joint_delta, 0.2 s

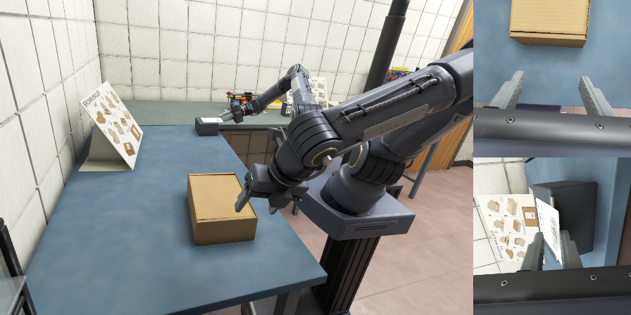R joints 106 49 39 76 49 57 -38, 322 -686 86, 94 9 -34, -34 -3 -94, 21. L joints 65 17 53 107 -7 55 -103, 418 284 183, 17 -42 -89, -98 -3 -17, 72. Torso joints 578. Base. Camera 598 723 516, -24 -87 -42, -97 22 10

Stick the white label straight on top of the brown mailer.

R500500500500500500501498 B500500500
